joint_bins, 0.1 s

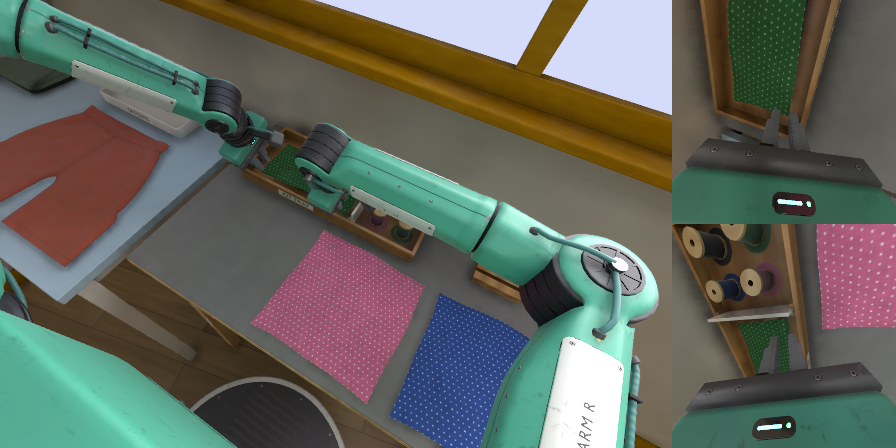R joints 92 6 -93 94 -110 86 -1, 588 95 77, 37 0 -93, -93 1 -37, 14. L joints -48 134 30 114 86 -43 -30, 598 318 60, 36 -1 -93, -93 2 -36, 14. Torso joints 521. Base. Camera 203 -83 609, 51 24 -83, 51 -86 6

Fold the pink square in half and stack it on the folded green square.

128 137 130 140 134 132 131 32 135 125 127 131 136 121 121 32 128 128 128 128
